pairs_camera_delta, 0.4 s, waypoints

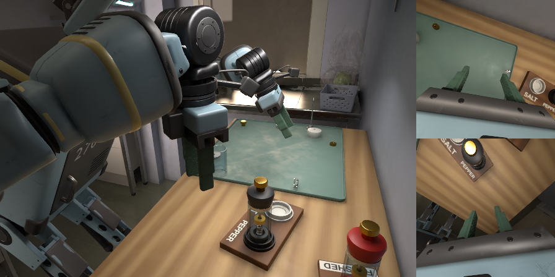R -14 58 442, 5 91 41, 48 33 -81, 39. L 230 -30 799, 52 83 19, -32 40 -86, 71. Base. Camera 1272, -5 -91 -41

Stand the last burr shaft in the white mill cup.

R: position x=+0 y=+0 z=+0 | L: position x=+70 y=-69 z=+105 rotation rx=-0.6 ry=-8.4 rz=-3.6 | base forward=+0 left=+0 turn_left=+0.0
